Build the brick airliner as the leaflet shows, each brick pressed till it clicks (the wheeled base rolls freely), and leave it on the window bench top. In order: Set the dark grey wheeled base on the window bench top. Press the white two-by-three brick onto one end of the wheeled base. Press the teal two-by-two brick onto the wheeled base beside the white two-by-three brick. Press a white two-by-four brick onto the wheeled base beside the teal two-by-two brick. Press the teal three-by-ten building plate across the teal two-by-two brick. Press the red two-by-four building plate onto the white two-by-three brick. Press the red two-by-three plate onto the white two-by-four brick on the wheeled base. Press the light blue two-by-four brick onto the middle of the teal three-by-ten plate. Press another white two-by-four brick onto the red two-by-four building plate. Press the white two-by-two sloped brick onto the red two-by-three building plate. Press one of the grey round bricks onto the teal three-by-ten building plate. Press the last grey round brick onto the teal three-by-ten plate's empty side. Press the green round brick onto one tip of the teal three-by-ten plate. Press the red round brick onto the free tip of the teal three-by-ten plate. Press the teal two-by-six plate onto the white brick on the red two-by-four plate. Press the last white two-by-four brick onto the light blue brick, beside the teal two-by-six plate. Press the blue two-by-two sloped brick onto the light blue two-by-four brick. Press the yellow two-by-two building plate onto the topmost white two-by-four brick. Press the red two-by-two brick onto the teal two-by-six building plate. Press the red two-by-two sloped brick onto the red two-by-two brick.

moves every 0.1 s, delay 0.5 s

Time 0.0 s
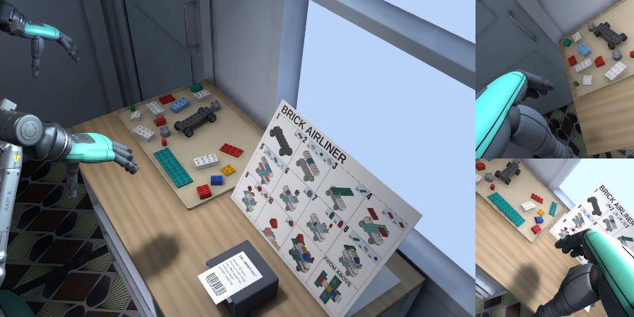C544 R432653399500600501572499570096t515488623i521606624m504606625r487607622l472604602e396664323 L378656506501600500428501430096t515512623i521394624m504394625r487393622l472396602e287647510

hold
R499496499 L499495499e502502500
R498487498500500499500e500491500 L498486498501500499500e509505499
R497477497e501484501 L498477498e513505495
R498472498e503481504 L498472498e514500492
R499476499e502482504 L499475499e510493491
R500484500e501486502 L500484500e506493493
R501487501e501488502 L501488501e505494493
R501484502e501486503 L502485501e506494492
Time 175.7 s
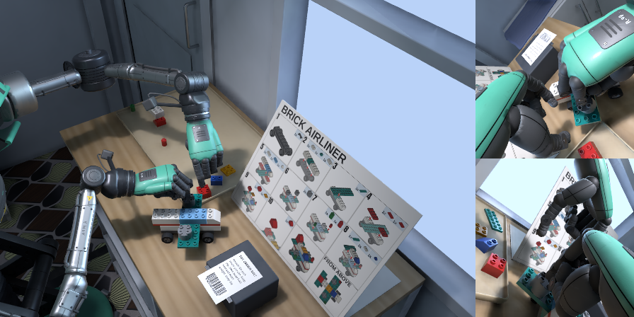C544 R468698428557582508579443524000t521544580i517548624m506544575r490540566l478539560e412700337 L476689438500600501466499594025t515481624i515426625m507457574r490459566l479461560e402659504

L466508552500474501500
L466509552501474500500
L466508552501474500500
L466508552500473501500e444488497
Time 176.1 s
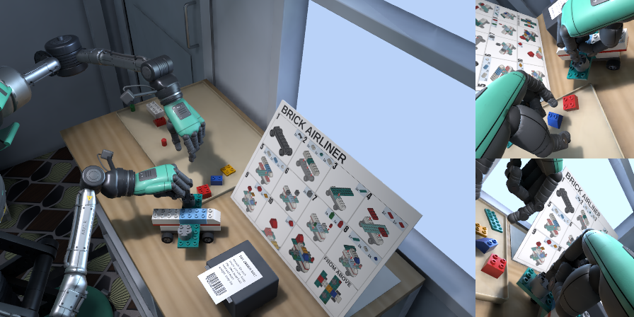C544 R468698428557582508579443524000t521544580i517548624m506544575r490540566l478539560e412700337 L463692464501600500427500568025t515481624i515426625m507457574r490459566l479461560e371658524

L467508553500473501500e448490493
L467508552500473500500e452491489
L466508552500473500500e456489486
L466508552501474501500e461490485
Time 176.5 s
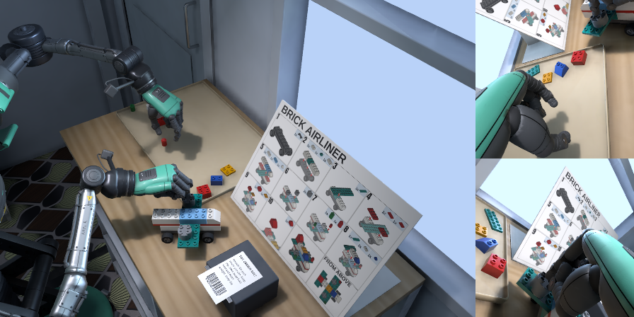C544 R468698428557582508579443524000t521544580i517548624m506544575r490540566l478539560e412700337 L449696486501600501407501536025t515481624i515426625m507457574r490459566l479461560e345652527

Re501496499 L467506552501474501500e467492485
L468508550500475501500e471493486
L470508546500477500500e479496488
L476510537501482500500
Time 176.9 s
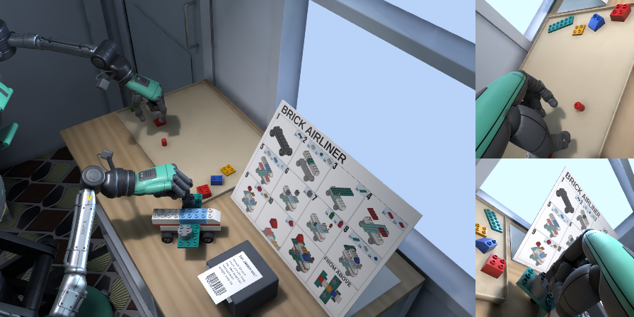C544 R468698428557582508579443524000t521544580i517548624m506544575r490540566l478539560e412701337 L434700508501600500400501497025t515481624i515426625m507457574r490459566l479461560e324648523

L483510527501487500500
L490509516500492501500
L496504507
hold
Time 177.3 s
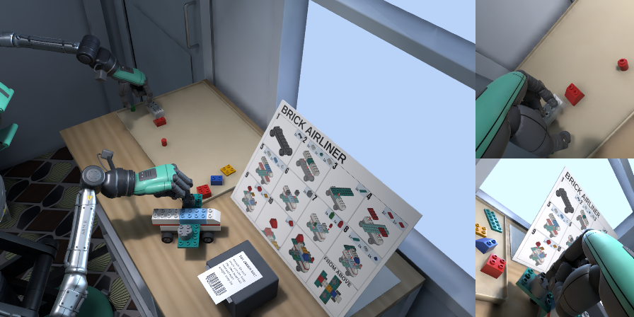C544 R468697428557582508579443524000t521544580i517548624m506544575r490540566l478539560e412700337 L422702527500600500406500465025t515481624i515426625m507457574r490459566l479461560e314645518

L500500499501500500500
hold
hold
hold
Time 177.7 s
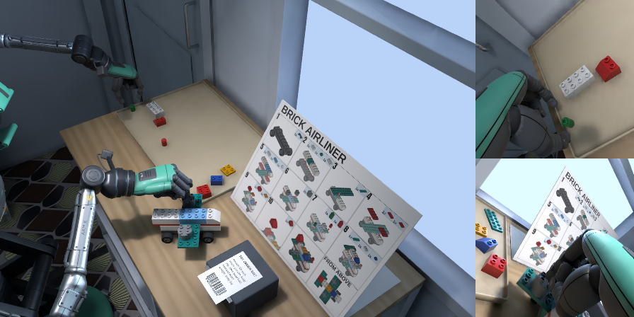C544 R468698428557582508579443524000t521544580i517548624m506544575r490540566l478539560e412700337 L414706539500600500415500447025t515481624i515426625m507457574r490459566l479461560e309644515

L500504500t500494500i500505500
L500508500t500493500i500507500
L500511500t501494499i501505499m500500499r500500499l500500499
L500510501t500499500i500501500m499500500r500501500l501500500
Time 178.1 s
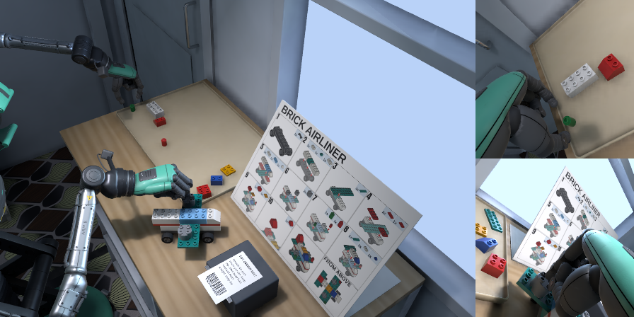C544 R468698428557582508579443524000t521544580i517548624m506544575r490540566l478539560e412700337 L414707539500600501416500446025t515481624i515426625m507457574r490459566l479461560e309644515

L500510501t500497500i500504500
L500510500t500498501i499502501r500500501
L500511500t500497500i500504500
L500510500t500496499i500504499
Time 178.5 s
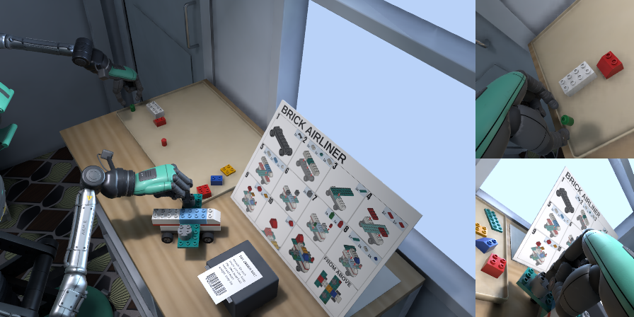C544 R468698428557582508579443524000t521544580i517548624m506544575r490540566l478539560e412700337 L414709539500600501416500446017t515476624i515431625m507457574r490459566l479461560e310644516

L500506500t501487496i502513496m500500497r500500497l500500498
Lt500498500i500502500m501500500r500500499l499500500
Lt501494499i501506499m500500498r500500498l500500499
Lt501490497i501511497m500500497r500500497l500500498
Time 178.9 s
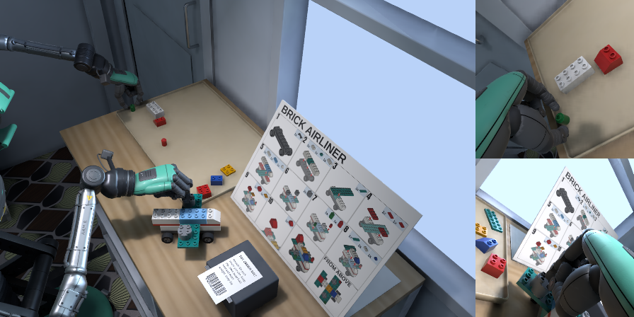C544 R468698428557582508579443524000t521544580i517548624m506544575r490540566l478539560e412700337 L414714540500600501416500446013t515473624i515434626m506457574r490460566l479461560e311644516

Li501510497l501499497
Lt500489497i501511497m500500497r500500497
Lm500500497r500500497l501499498
Lm500500497l500499498
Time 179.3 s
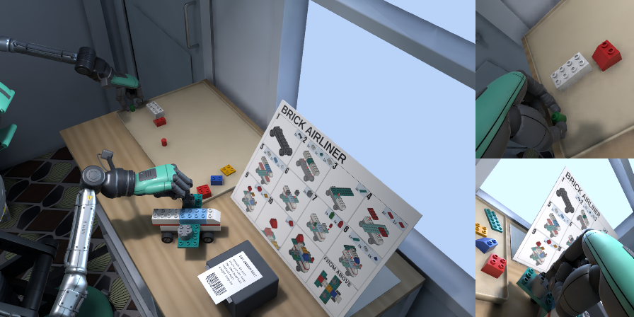C544 R468698428557582508579443524000t521544580i517548624m506544575r490540566l478539560e412700337 L414716540500600501416500446005t515468623i516439625m506457573r490460565l478461559e311645517

Lt501488497i502511496m500500497r500500497l500500498
Lm500500497r500499497l500500498
hold
L500499500m500500497l500499498
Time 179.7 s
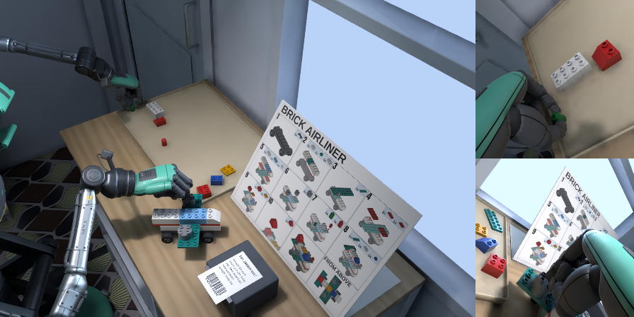C544 R468698428557582508579443524000t521544580i517548624m506544575r490540566l478539560e412700337 L414716540500600501416500446003t515466623i516441624m506457569r490460562l479460556e311645517

L501497499
L503490496500502500500m500499498r499499499
L507482490500506500500
L516480477500514500500l500499499e504503503
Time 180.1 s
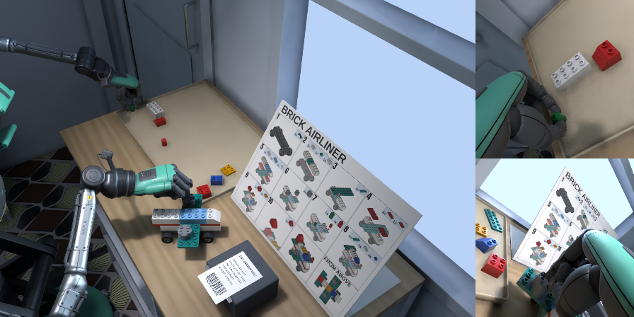C544 R468698428557582508579443524000t521544580i517548624m506544575r490540566l478539560e412700337 L414716540500600501416500446002t515466624i516441625m506456566r490459558l479460553e311645517

L525483463500522500500m500499500r500499499e513506508
L532487454499528500500e521507512
L535489449499530500500e528506514
L535490447499531500500e534509515
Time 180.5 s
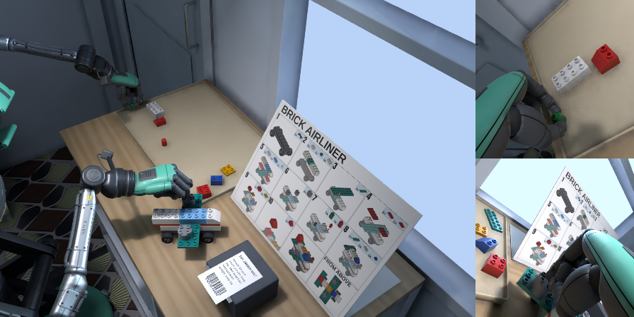C544 R468698428557582508579443524000t521544580i517548624m506544575r490540566l478539560e412700337 L415712538500600501414500449003t515466624i516441625m506456563r490458557l478459552e311644516

L535490447499531499500e540511514
L535489448499531499500
L534491448500531500500
L534489447500531499500
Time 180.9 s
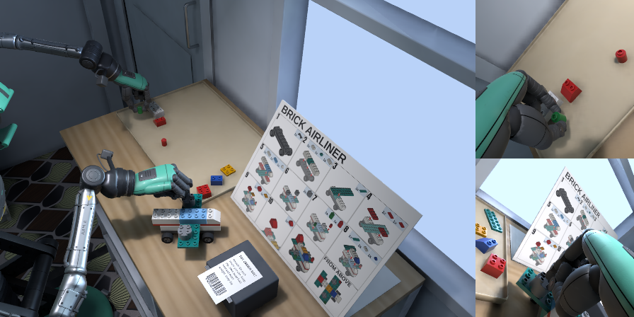C544 R468698428557582508579443524000t521544580i517548624m506544575r490540566l478539560e412700337 L428706520500600501401500484003t515466624i516441625m506455563r490458556l478458551e319647521

L534489447499531499500
L534489448499530500500
L535489448500530500500e565509491
L536489448500530499500e566506484
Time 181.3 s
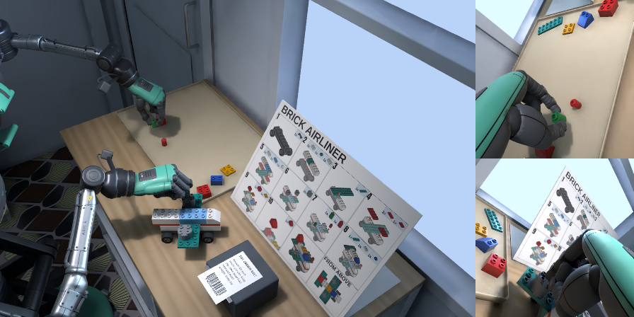C544 R468698428557582508579443524000t521544580i517548624m506544575r490540566l478539560e412700337 L440702500500600500403500523003t515466624i516441625m506455563r490458556l478458551e332650525

L537489449500530499500e565506477
L535490448499530500500e566506469
L534490447499531500500e564503461
L531491445500532499500e561501453
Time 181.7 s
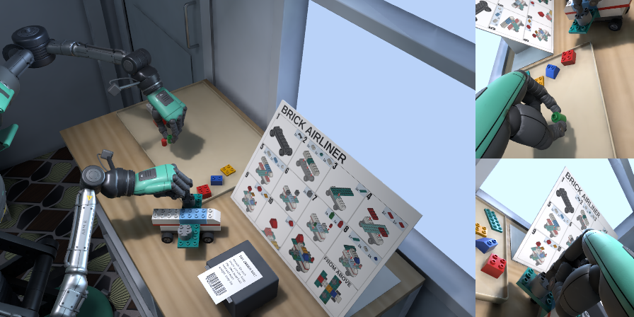C544 R468698428557582508579443524000t521544580i517548624m506544575r490540566l478539560e412700337 L457698476500600500426500567003t515466624i516441625m506455563r490458556l478458551e364657526

L527491442500533499500e556498445
L518493439500535499500e550496439
L510495437500536499500e543494434
L502498436500536499500e535493431
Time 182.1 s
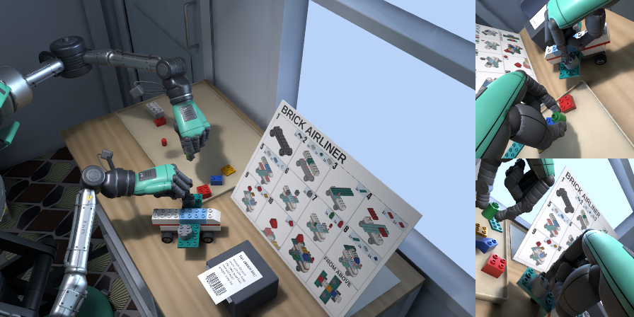C544 R468698428557582508579443524000t521544580i517548624m506544575r490540566l478539560e412700337 L472693454499600500462500593003t515466624i516441625m506455563r490458556l478458551e392658513

L496500437500536499500e526493428
L491502442500533499500e518493431
L489505449500529500500e509493435
L490509462500522500500
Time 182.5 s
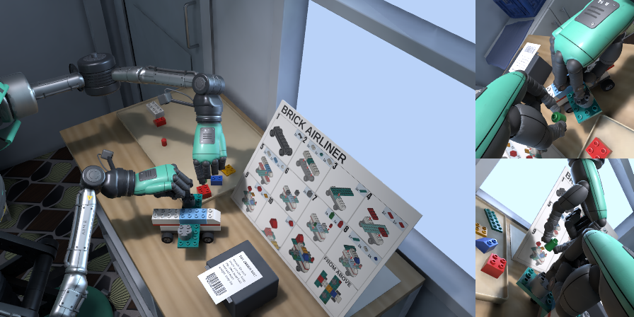C544 R468698428557582508579443524000t521544580i517548624m506544575r490540566l478539560e412700337 L480690429500600500512500599003t515466624i516441625m506455563r490458556l478458551e413657488

L493511476500514500500
L497507489499506499500
hold
L500499501500500500500
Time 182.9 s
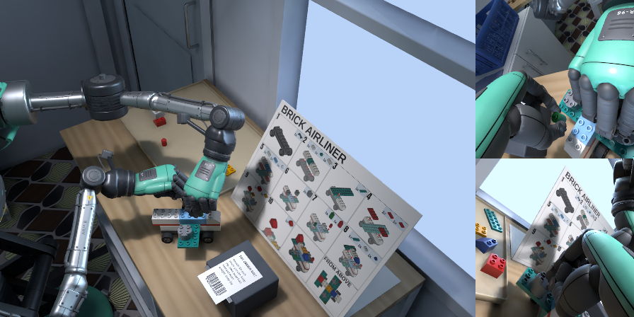C544 R468698428557582508579443524000t521544580i517548624m506544575r490540566l478539560e412700337 L477692404500600500556500583003t515466624i516441625m506455563r490458556l478458551e421654459

hold
hold
R500499500 L500505500
L501510500500500501500t502489496r500499500
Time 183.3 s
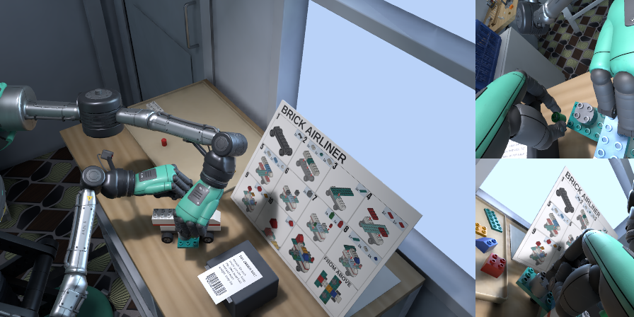C544 R468698428557582508579443524000t521544580i517548624m506544575r490540566l478539560e412700337 L476695398500600500567500575003t515466624i516441625m506455563r490458556l478458551e422654450

L501513500
L500512499e499502499
L500509500
R499500500 L500504501
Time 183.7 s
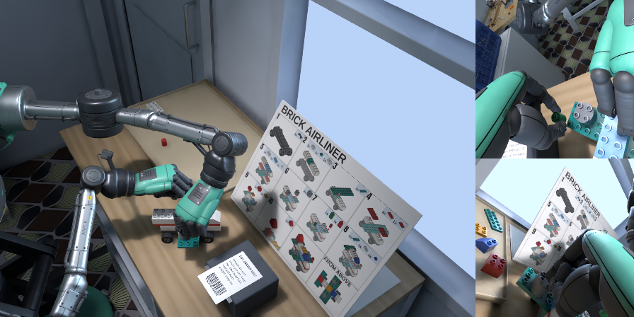C544 R468698428557582508579443524000t521544580i517548624m506544575r490540566l478539560e412700337 L475695398500600500567500574003t515466624i516441625m506455563r490458556l478458551e422654450

L500502500
L500501500
R500500500 L499501500
R500501500 L499501500
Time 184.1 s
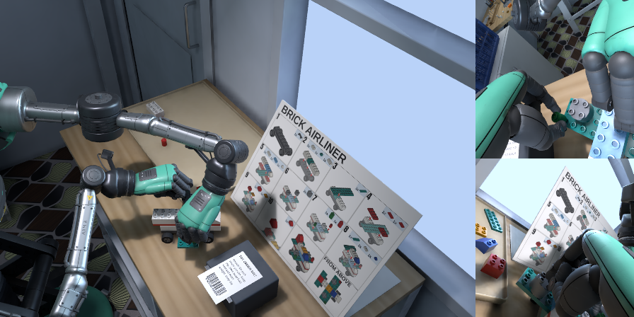C544 R468698428557582508579443524000t521544580i517548624m506544575r490540566l478539560e412700337 L476700398499600500567501574003t515466623i516441625m506455563r490457556l478458551e421656449

L500501499
L500501499
R500500499
L500500502
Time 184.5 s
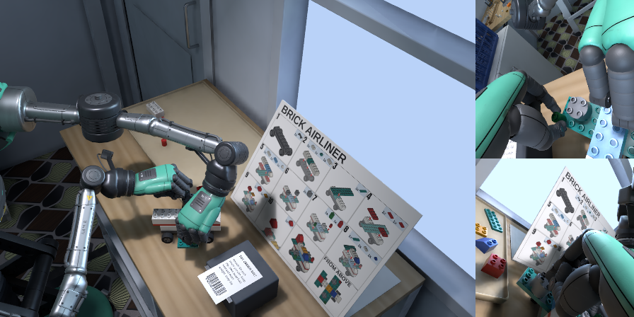C544 R468698428557582508579443524000t521544580i517548624m506544575r490540566l478539560e412700337 L476701398499600500567501574003t515466623i516441625m506455563r490457556l478458551e421656448

R500500500
L500500500
hold
R499500500
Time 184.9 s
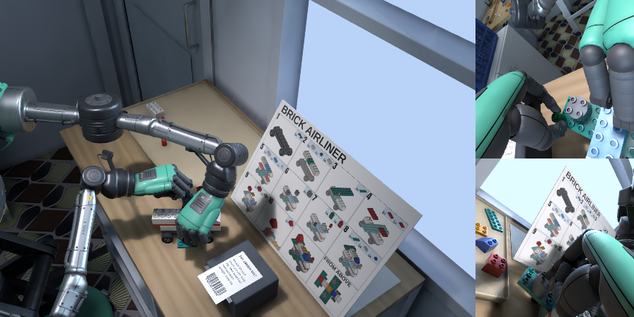C544 R468698428557582508579443524000t521544580i517548624m506544575r490540566l478539560e412700337 L476702398499600500567501574003t515466623i516441625m506455563r490457556l478458551e421656448

hold
hold
R500500500
L499499500
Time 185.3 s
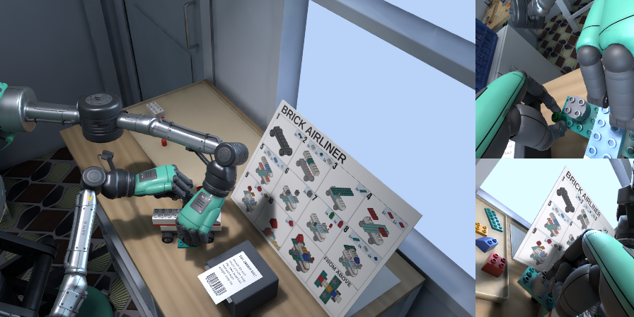C544 R468698428557582508579443524000t521544580i517548624m506544575r490540566l478539560e412700336 L476702398499600500567501574003t516466623i516441625m506455563r490457556l478458551e421656448

L499497500
L500496500
hold
hold
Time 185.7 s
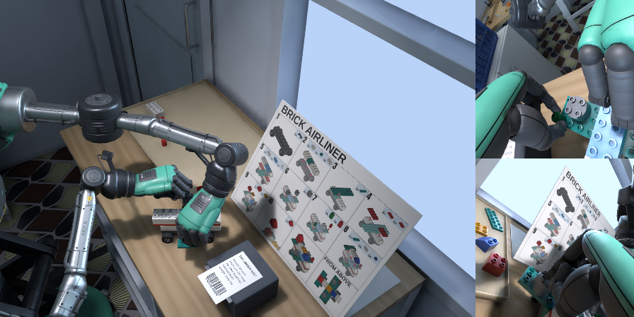C544 R468698428557582508579443524000t521544580i517548624m506544575r490540566l478539560e412700336 L476702398499600500567501574003t516466623i516441625m506455563r490457556l478458551e421656448

hold
R500498500 L500500499
R500496500 L500501499499500499500
L500501499
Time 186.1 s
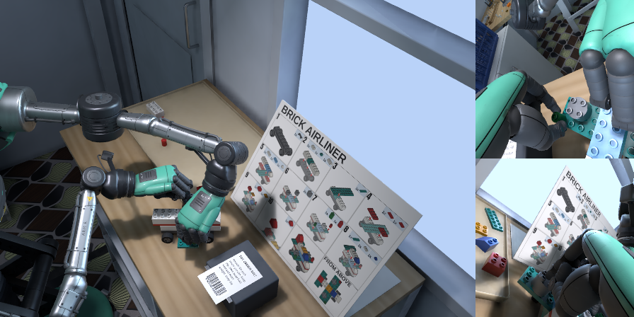C544 R468698428557582508579443524000t521544580i517548624m506544575r490540566l478539560e412700336 L476701398499600500567501574003t516466623i516441625m506455563r490457556l478458551e421656449

R500499500 L500501500
L499501500
R500501500 L499502500
hold
R500501500 L500500501
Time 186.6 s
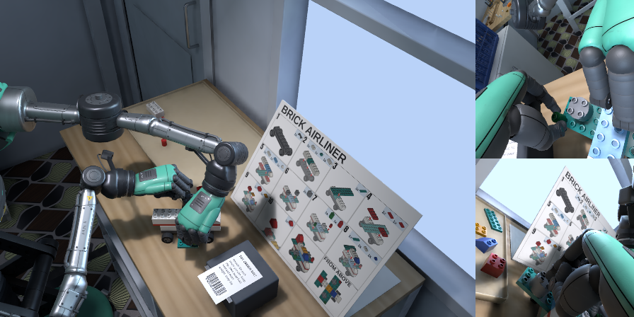C544 R468698428557582508579443524000t521544580i517548624m506544575r490540566l478539560e412700337 L476701397500600499567501574003t516466623i516441625m506455563r490457556l478458551e422656449

L500500500
R500501500 L500500499
hold
R499501500 L500500500
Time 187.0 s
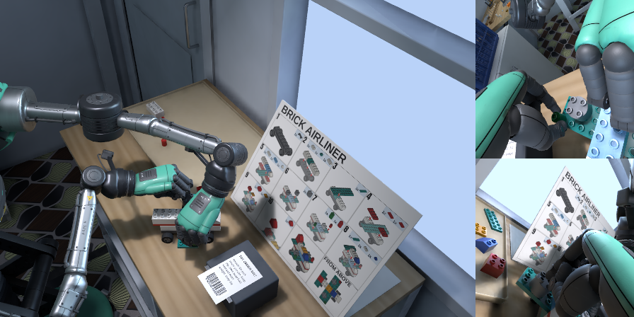C544 R468698428557582508579443524000t521544580i517548624m506544575r490540566l478539560e412700337 L476702397500600499567501574003t516466623i516441625m506455563r490457556l478458551e422657450

hold
hold
hold
R500502500
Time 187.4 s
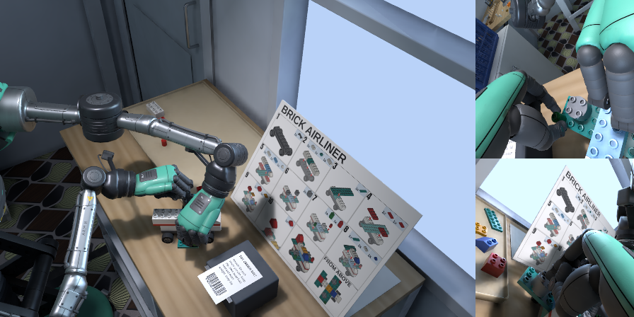C544 R468698428557582508579443524000t521544580i517548624m506544575r490540566l478539560e412700337 L476702397500600499567501574003t516466623i516441625m506455563r490457556l478458551e421657449

R501505500i500499500 L500501500t501487496i502513495
R501506500 L500502500t501486496i502514495
R501507500 L500504500
R501508500 L500505500
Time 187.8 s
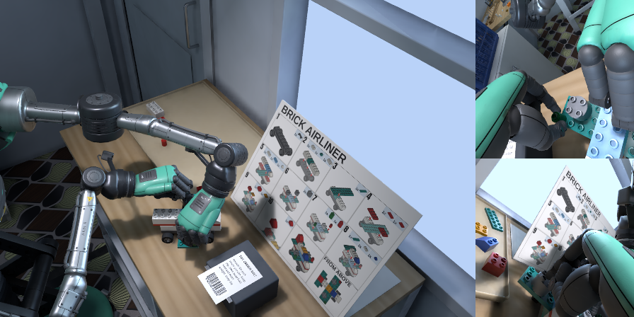C544 R468699428557582508579443524000t521544580i517548625m506544575r490540566l478539560e412700336 L476702397500600499567501574003t516466623i516441625m506455563r490457556l478458551e421657449

L500506500
R501508500
Lt502485495
R502506500 L501502500
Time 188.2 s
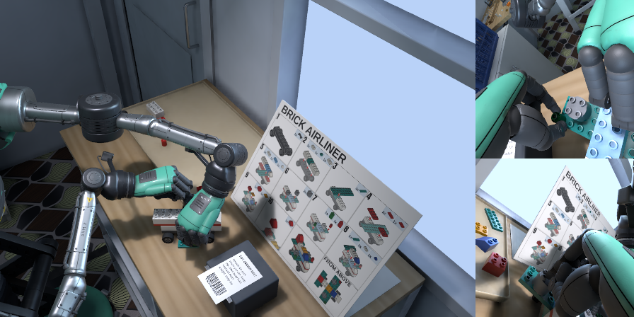C544 R468699428558581508578442524000t521544580i517549625m506544575r490540566l478539560e412700336 L476702397500600499567500574003t515466624i516441624m506455563r490457556l478458551e421657449

R503503500 L501500500
R503499500 L501499500
R502496500i500497499
hold
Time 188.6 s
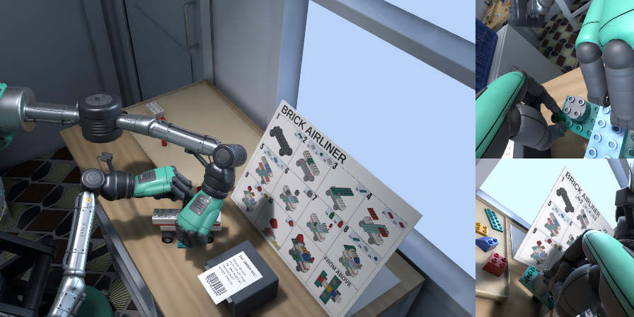C544 R468699428558581509578442523000t521544580i517549625m506544575r490540566l478539560e411701336 L476703397500600499567500574003t515466624i516441624m506455563r490457556l478458551e421657449

R499497500
Ri500501500
hold
Ri500502501
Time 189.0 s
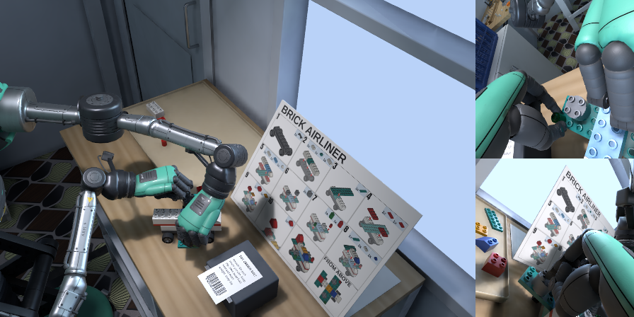C544 R469699428557582508579443524000t521544580i517547624m506544575r490540566l478539560e412700336 L476703398500600499567501574003t515466623i516441624m506455563r490457556l478458551e421657449

Ri500502501 Lt502490497i502509497
Lt500498499i500502499
Lt500501500i500499500
Lt500502500i500499500
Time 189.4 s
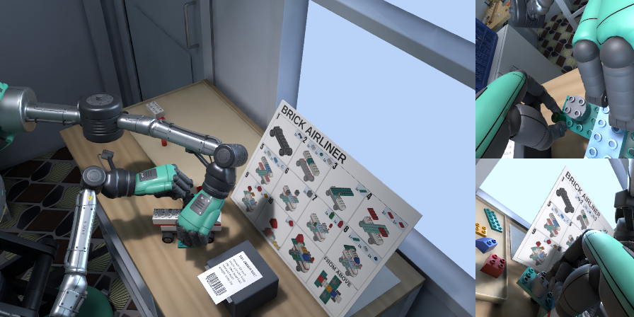C544 R468698428557582508579443524000t521544580i518546624m506544575r490540566l478539560e412700337 L476703398500600499567501574003t515466623i516441624m506455563r490457556l478458551e421657449

Lt500502500i500498500
Lt500502500i500498500
Lt500503500i499496500
Lt500503500m500501503r500501502l500501502
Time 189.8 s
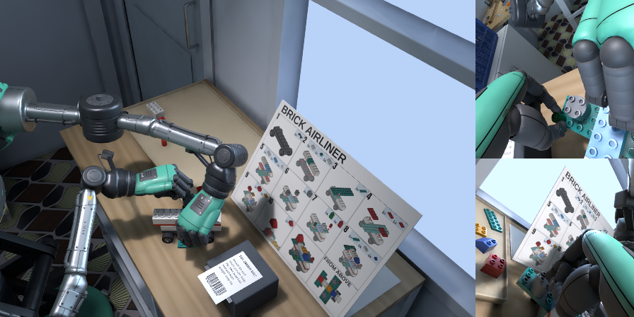C544 R468698428557582508579443524000t521544580i518547624m506544575r490540566l478539560e412700337 L476703397500600499567501574004t515467624i516440625m506455563r490457556l478458551e421657449

Lt500503500i499496500r500503504l501502503
Lt500503501m500501507r500502507l501502506
Li500498501m500500505l500501504
Lm500500503r500500504
L500496500m500500502r500501503l500500502
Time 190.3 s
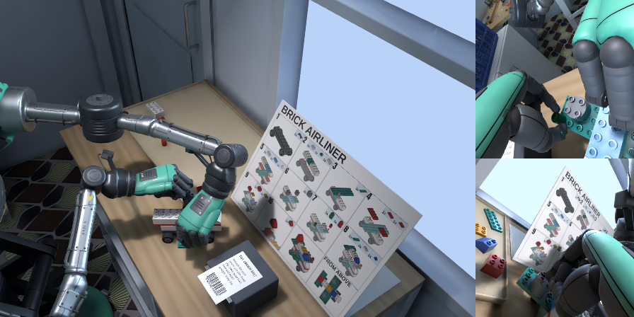C544 R468698428557582508579443524000t521544580i518547624m506544575r490540566l478539560e412700337 L476703397500600499567501574010t515470624i516436625m506455563r490457556l478458551e421657449

L500486501m500500502r500500502
L503478507500498500500r500500502
L510477522500495500500m500500502l501500501
L516482538500492500500m500500502
